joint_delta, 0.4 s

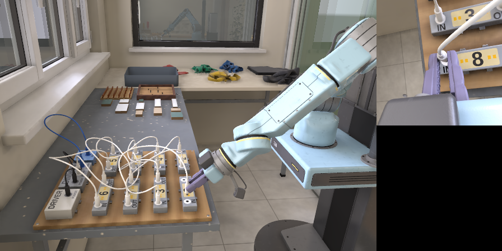R joints -75 56 -46 109 17 -9 42, 563 335 79, 76 0 -65, 1 -100 0, 10. Torso joints 468. Camera 641 968 500, -10 -92 -37, -99 10 2

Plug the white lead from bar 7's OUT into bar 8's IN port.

R491529490499464484575490
